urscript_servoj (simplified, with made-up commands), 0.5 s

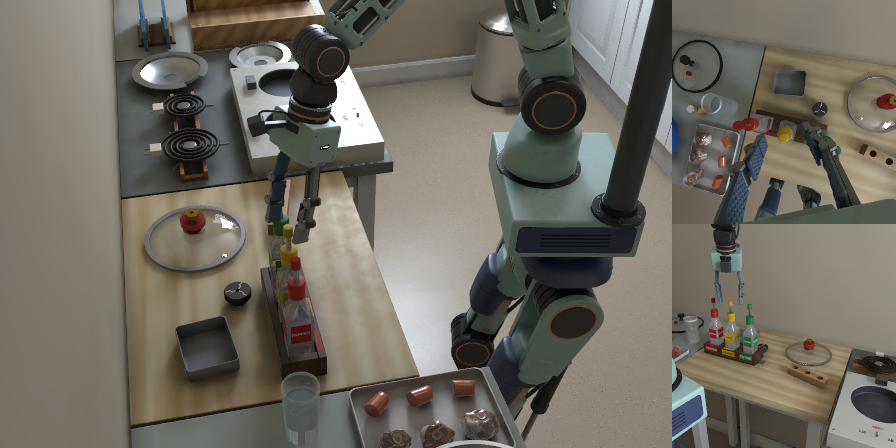R joints 5 15 31 114 -4 39 -13, 470 208 1105, 20 18 -96, 65 -76 -1, 60. Torso joints 439. Base. Camera 378 1264 1972, 1 -77 -64, -100 -1 0
servoj([0.0866, 0.2609, 0.5415, 1.9822, -0.0780, 0.6782, -0.2243])
rq_move(144)
set_torso([0.439])
set_base([0.000, 0.000, 0.0000])

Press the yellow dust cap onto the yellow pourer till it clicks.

servoj([0.0866, 0.1331, 0.5145, 1.9277, 0.0267, 0.8410, -0.3011])
